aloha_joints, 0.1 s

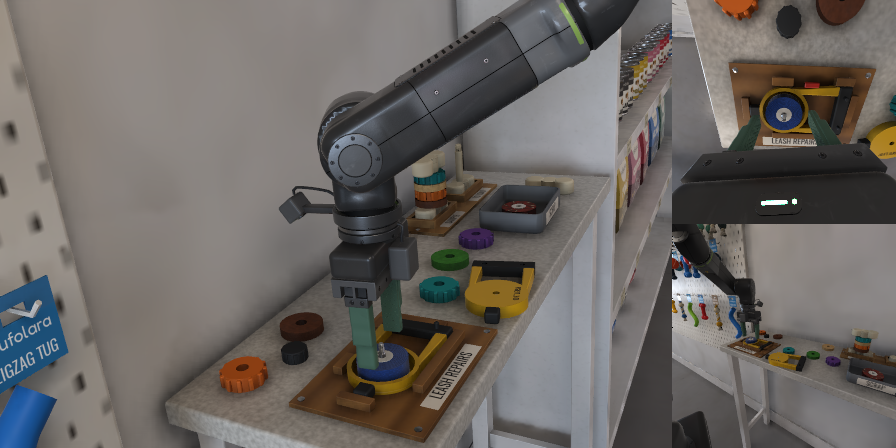R joints -47 31 86 0 63 19, 430 307 52, 0 0 -100, 47 -88 0, 69. Torso joints 352. Base. Camera -70 715 416, 76 -56 -34, -62 -78 -11
[-0.829, 0.543, 1.509, 0.001, 1.091, 0.335, 0.63, 0.352, 0.000, 0.000, 0.000]

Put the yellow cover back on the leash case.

[-0.808, 0.511, 1.503, 0.001, 1.131, 0.314, 0.63, 0.352, 0.000, 0.000, 0.000]
